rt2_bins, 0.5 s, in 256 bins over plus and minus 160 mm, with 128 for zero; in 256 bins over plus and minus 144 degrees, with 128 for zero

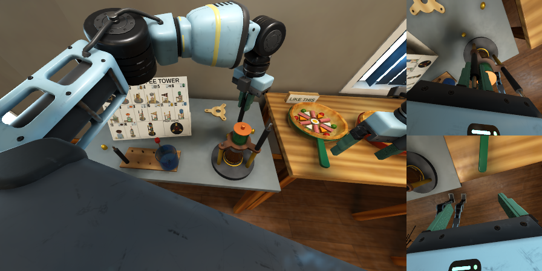R 483 -300 1042, 0 0 -100, 24 -97 0, 104. L 576 22 1039, 0 0 -100, -52 -85 0, 17. Base. Head 20 52. Camera 160 26 1356, 58 21 -78, 34 -94 0

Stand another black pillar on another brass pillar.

0 128 128 128 128 128 128 14 129 129 123 128 128 128 227 128 128 128 128 128
